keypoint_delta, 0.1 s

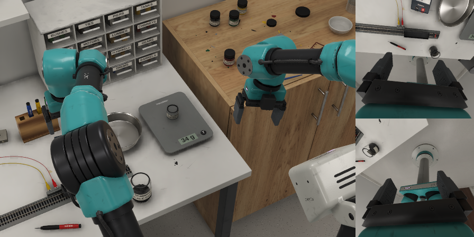R 221 1143 1023, -15 97 -20, 98 18 11, 94. L -259 1144 1005, 0 100 0, 92 0 38, 94. Camera 1437, 1 75 66, 100 -1 0

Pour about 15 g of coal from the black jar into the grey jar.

R473533503470475498465496451 L500500500
